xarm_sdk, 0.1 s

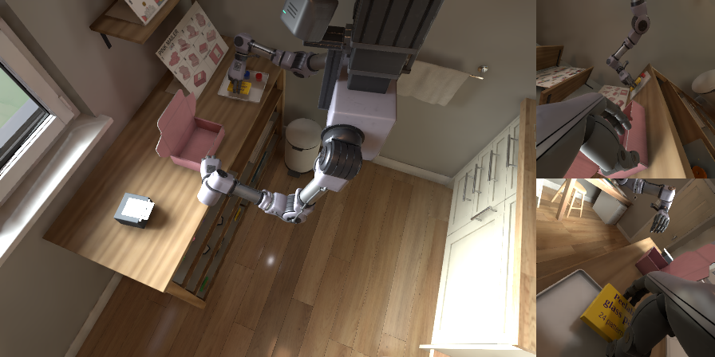R 531 -420 59, 17 -1 -99, 3 100 0, 66, tips 15 5 125, 24 86 125, 5 85 125, -12 42 56, -28 39 51. L 509 120 122, 33 -34 -88, -5 93 -38, 35, tips 15 -21 125, 23 -71 125, 5 -72 125, -13 -72 121, -33 -73 110. Base. Camera 144 721 1286, 10 -46 -88, -98 -18 -2
right.set_servo_cartesian([531.1, -420.2, 58.8, -179.9, 9.9, 178.1])
right.set_gripper_position(580)
right.move_thumb(15.3, 5.2, 124.7)
right.move_index(24.1, 86.5, 125.2)
right.move_middle(5.0, 85.0, 125.3)
right.move_ring(-11.7, 42.2, 56.1)
right.move_little(-27.6, 39.3, 51.1)
left.set_servo_cartesian([509.3, 120.2, 122.0, -156.9, 16.7, -170.2])
left.set_gripper_position(313)
left.move_thumb(14.9, -21.2, 124.6)
left.move_index(22.7, -71.3, 125.5)
left.move_middle(5.0, -71.7, 125.4)
left.move_ring(-13.0, -72.3, 121.4)
left.move_little(-33.4, -72.6, 109.5)
base.move(0.0, 0.0, 0.0)

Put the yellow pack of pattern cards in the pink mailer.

right.set_servo_cartesian([542.3, -383.3, 85.0, -179.9, 10.0, 177.4])
right.set_gripper_position(447)
right.move_thumb(15.3, 17.3, 124.7)
right.move_index(23.8, 83.5, 125.2)
right.move_middle(5.0, 76.6, 124.1)
right.move_ring(-11.5, 41.9, 56.6)
right.move_little(-27.3, 39.4, 51.0)
left.set_servo_cartesian([509.3, 120.3, 121.7, -156.9, 16.7, -170.2])
left.set_gripper_position(318)
left.move_thumb(14.9, -21.0, 124.2)
left.move_index(22.2, -71.2, 125.4)
left.move_middle(5.0, -71.5, 125.5)
left.move_ring(-12.5, -71.5, 121.3)
left.move_little(-33.4, -72.5, 109.6)
base.move(0.2, 0.1, 0.0)
